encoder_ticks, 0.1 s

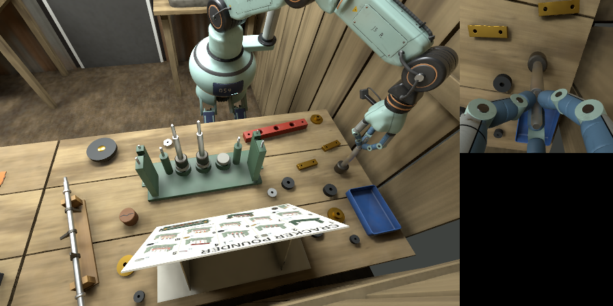R joints -29 46 53 -5 73 -41, 554 316 175, 0 0 -100, 32 95 0, 4, tips 0 -9 146, 9 5 147, -10 5 146. Torso joints 238. Base. Camera 872 -172 685, -55 13 -82, 18 98 4
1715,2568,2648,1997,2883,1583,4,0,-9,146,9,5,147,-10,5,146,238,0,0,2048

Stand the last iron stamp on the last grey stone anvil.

1755,2540,2673,2002,2883,1541,0,0,4,139,-8,-6,135,7,-4,135,238,0,0,2048
